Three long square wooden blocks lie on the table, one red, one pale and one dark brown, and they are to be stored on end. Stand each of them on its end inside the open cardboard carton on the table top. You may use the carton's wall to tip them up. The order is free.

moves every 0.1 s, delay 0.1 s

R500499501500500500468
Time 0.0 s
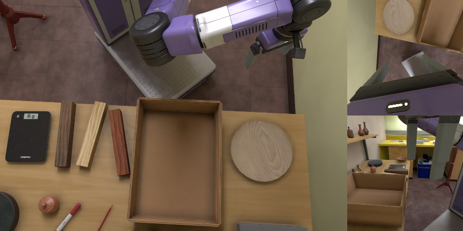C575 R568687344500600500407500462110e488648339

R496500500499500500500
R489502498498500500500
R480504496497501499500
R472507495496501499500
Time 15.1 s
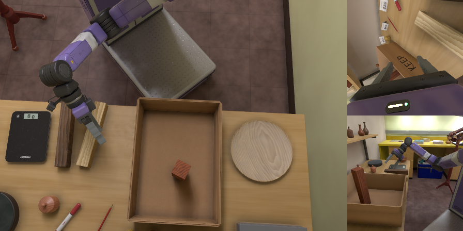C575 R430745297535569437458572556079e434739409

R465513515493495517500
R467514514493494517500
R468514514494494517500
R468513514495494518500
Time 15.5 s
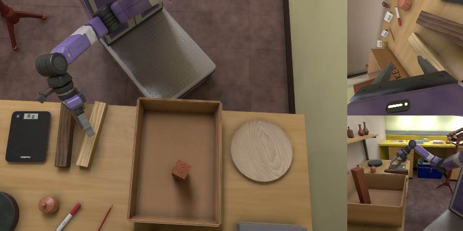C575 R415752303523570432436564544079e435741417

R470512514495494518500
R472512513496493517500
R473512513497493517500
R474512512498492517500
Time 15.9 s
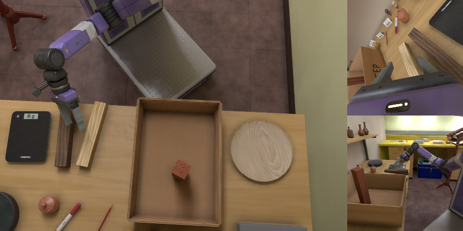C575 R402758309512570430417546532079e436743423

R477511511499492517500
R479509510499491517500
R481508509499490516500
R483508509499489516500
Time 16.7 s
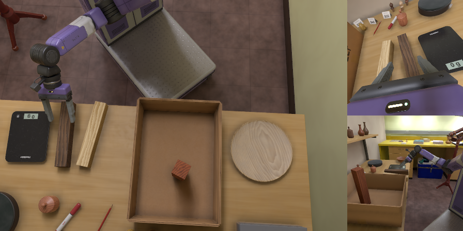C575 R387766316501571430400505504079e435742428

R497501502500496504500
R499500501500498502500
hold
hold
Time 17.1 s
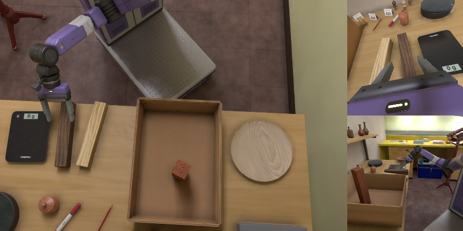C575 R386766316500571430400501500079e435742429

R500504498
R500510495
R501517492501500501500
R501521491
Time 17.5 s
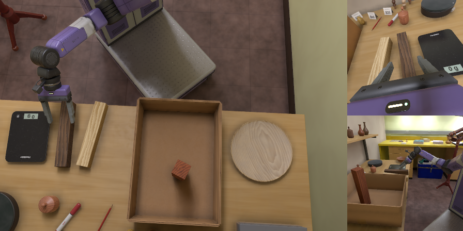C575 R386771314500572430400500500079e436743427

R501523489
R500523489500500500500
R500520491
R501517492
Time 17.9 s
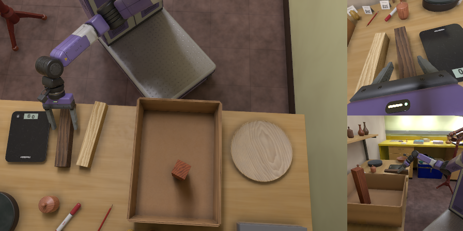C575 R386781309500572431400500500079e437745423

R500513494
R500509496
R501503498
hold
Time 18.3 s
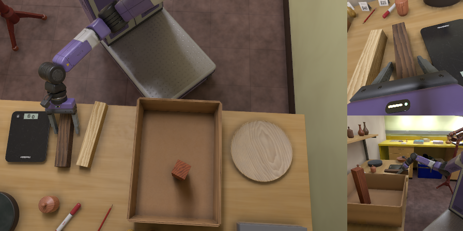C575 R386786307500572431400500500079e438746421

hold
R500499501500500500460
R500499501500500500460
R500498500500500500460
R500498500500500500460
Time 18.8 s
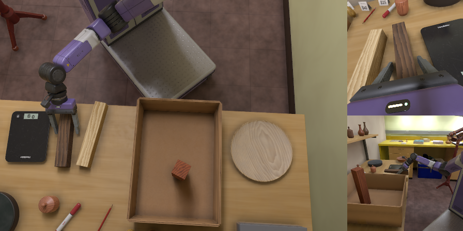C575 R386786307500572431400500500056e438746421

R501499500500500500460
R501499500500500500490
R501497500500500500490
R501492500500500500490
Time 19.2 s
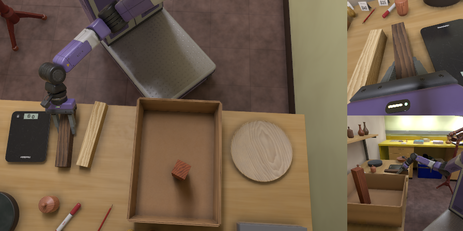C575 R386786307500572431400500500047e438746421

R501484501
R500472501
R500463501
R500457501
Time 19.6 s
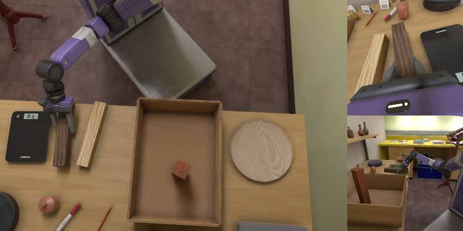C575 R386776307500573431400500500047e435743421

R501458501
R500465500
R501475500
R501486500
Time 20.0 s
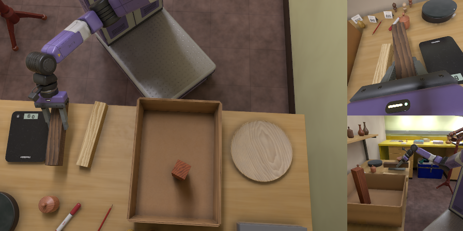C575 R386762307500573431400500500047e431737422

hold
hold
hold
R503495501499502498500
R507492500499505495500
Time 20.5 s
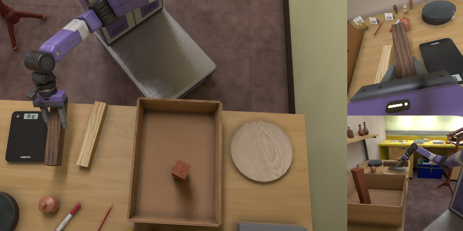C575 R386761307500572431400500500047e431736422

R511489499499507493500
R516486499499508490500
R520483498500510488500
R524481497500511486500
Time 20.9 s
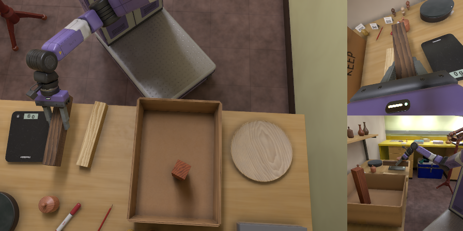C575 R391756306501572430402513512047e432737422

R528478497500510485500
R531476497500510484500
R535474496501509484500
R538473495501508483500
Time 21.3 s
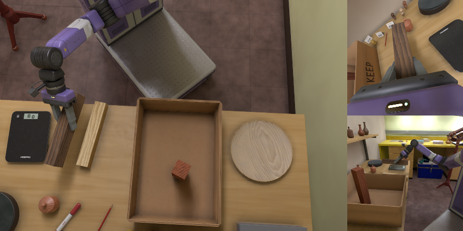C575 R404747304506572431411535528047e432737420

R540471495502508483500
R542471495503508483500
R544470495503507483500
R545471495503507483500
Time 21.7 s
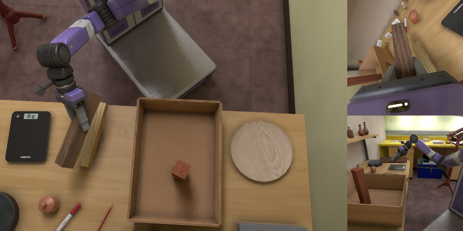C575 R421736302516572432427554541047e430735414

R546471494504507483500
R547472493505506483500
R548473494506506483500
R548475494507506483500
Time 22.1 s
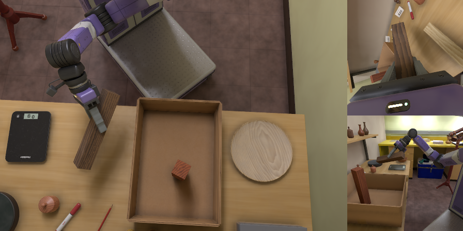C575 R442724299528571436447567552047e429730406

R547477494508506484500
R546479494508506484500
R544483494509506485500
R542487495509506485500
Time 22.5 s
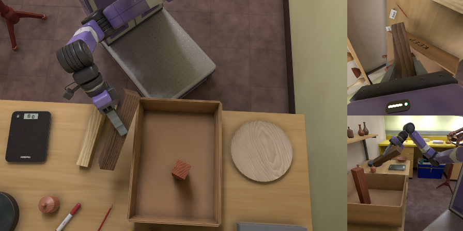C575 R462715296539571442470570565047e430725395

R539491495510507485500
R537495495511507486500
R534500494511506487500
R531504495511507488500
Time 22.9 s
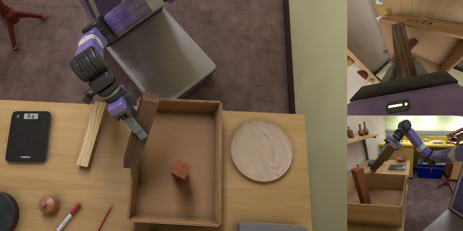C575 R479713293549571449492562578047e433724386

R527510496512508488500
R523514496512508489500
R520518496513508489500
R517521496513509490500
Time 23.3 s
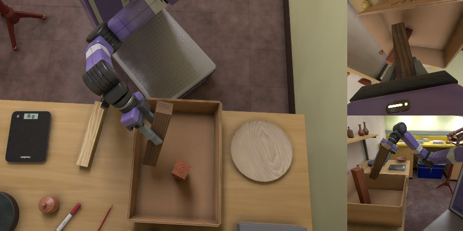C575 R491719290556570456512545588047e437728382

R515524496512510491500
R512525496512510491500
R509526496513511491500
R507527497512512492500
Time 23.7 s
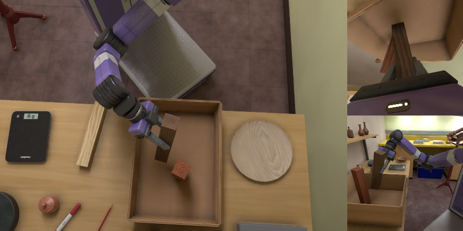C575 R497731288561570462531524592047e442735381

R507526498511511493500
R505525497509510494500
R503523497507509495500
R502520499505507497500
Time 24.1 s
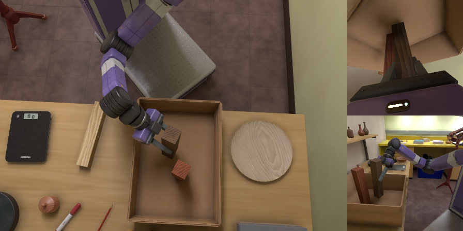C575 R499743286562569463547505588047e446742383

R501516500
R500513501501501500500
R500509501
R500505501
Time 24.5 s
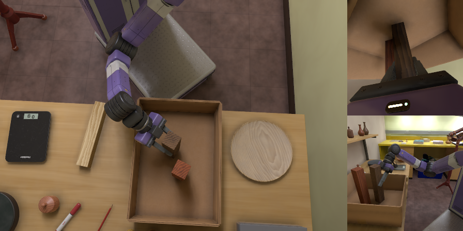C575 R500751286561570463552501586047e448746385

R500502501
hold
hold
R501503501500500500532
hold
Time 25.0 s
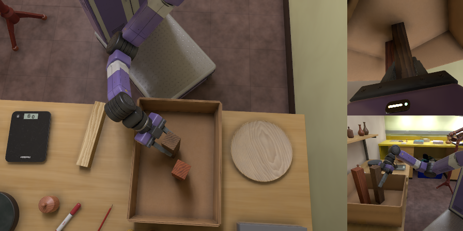C575 R499751286562569462552500586047e448746385

hold
hold
hold
hold
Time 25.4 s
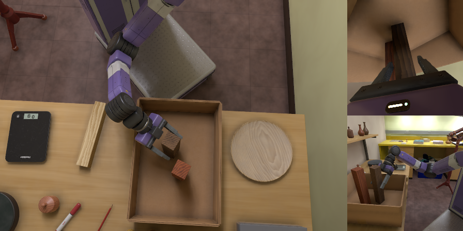C575 R500752286562569462552500586079e449747386

R498495502
R493491504
R488487507499498501500
R485484509497496503500
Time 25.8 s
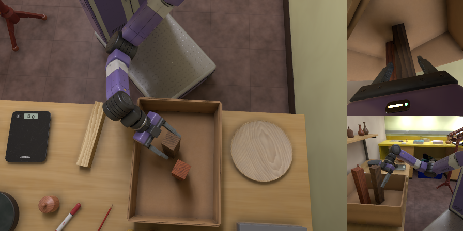C575 R497749287562569463551501586079e447745386

R483483510494494504500
R480482511491491506500
R478482511489490507500
R476484511488490508500
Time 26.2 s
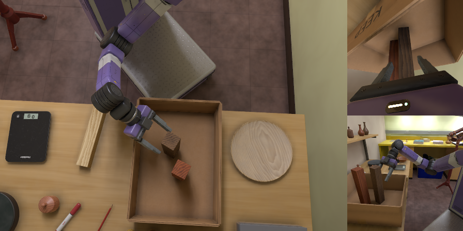C575 R488742292560570461540516590079e442741389

R476485511487490510500
R475485510487491511500
R475487510487491511500
R474490510487492511500
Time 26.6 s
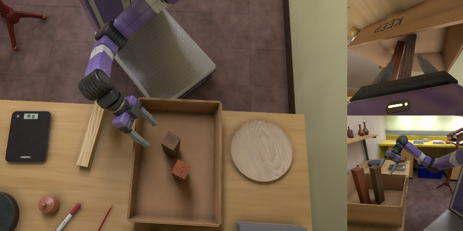C575 R477736296555571455522539589079e438739395

R474492510487493512500
R474494510488493513500
R474497509488494513500
R474499509488494514500
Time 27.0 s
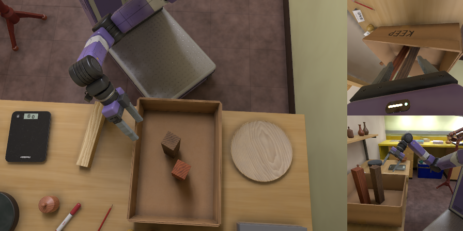C575 R465734300546571447503558581079e436739403

R474502509489494515500
R474505509490495515500
R474508509491495515500
R475509509492495516500
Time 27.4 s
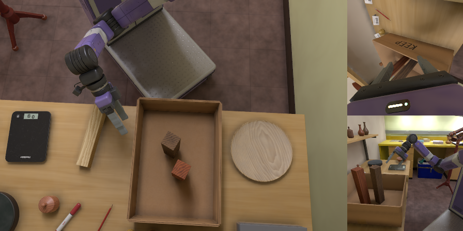C575 R453737304535572439482569571079e436742411

R475511508492495517500
R475512508493495517500
R476514509494495517500
R476515508495495518500
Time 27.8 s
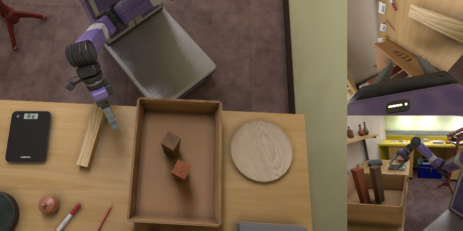C575 R442743308521572434459568561079e438746419

R477516508496495518500
R478516508497494518500
R479516507498494518500
R480516507498494518500
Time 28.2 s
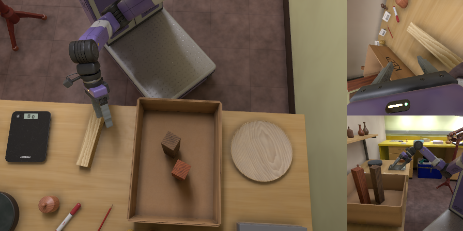C575 R432750311507573432436556553079e441750426

R481517507499494518500
R482516507500493518500
R483515506501492517500
R485514505501492517500
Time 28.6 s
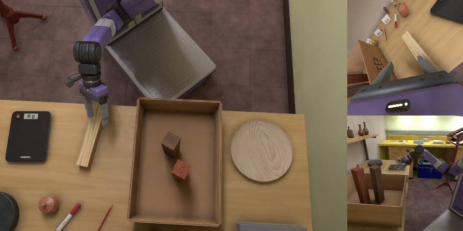C575 R424758314495573431418537544079e444752431

R487513505502491517500
R488512505503490516500
R490510504503490514500
R492508504502490513500
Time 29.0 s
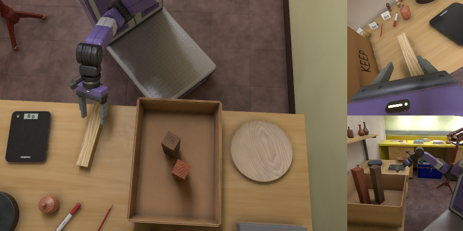C575 R419764316488573433406514532079e444752435

R494506503502491511500
R496504502502493508500
R498502501501495505500
hold
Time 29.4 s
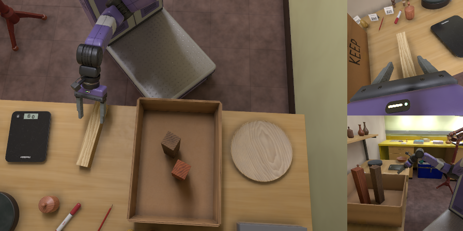C575 R417766316486573433402501521079e444751438

R501499500500499501500
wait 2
R500499501
hold
R500502499
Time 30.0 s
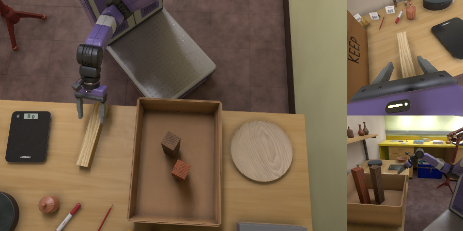C575 R417766316486573433402500520079e444751438

R500507496
R499513493
R498518491501501500500
R498522489
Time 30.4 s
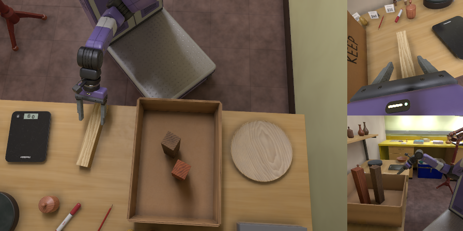C575 R416771314486573433402500521079e445753436

R498524488
R498523489
R498519491
R499515493
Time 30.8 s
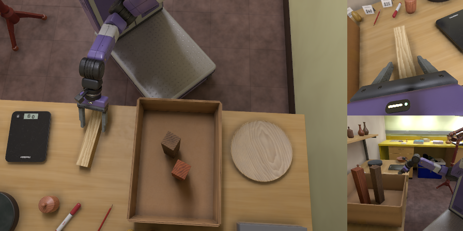C575 R415781309486574434402500521079e447755432

R499511495
R500506497
hold
hold
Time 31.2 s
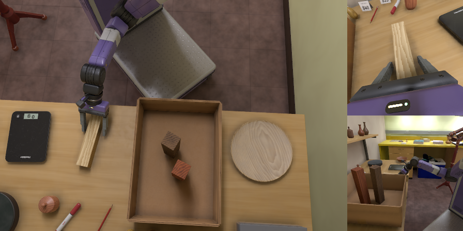C575 R415786307485574434402500521079e448756431

R500498501500500499460
R500499501500500499460
R500499500500500500460
R500499500500500501460
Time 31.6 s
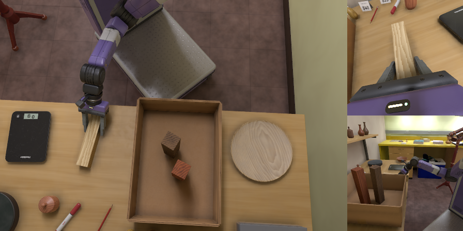C575 R414786307486574434402500521047e448756431

R501498500500500500490
R501492500500500500490
R500484500500500500490
R499472500
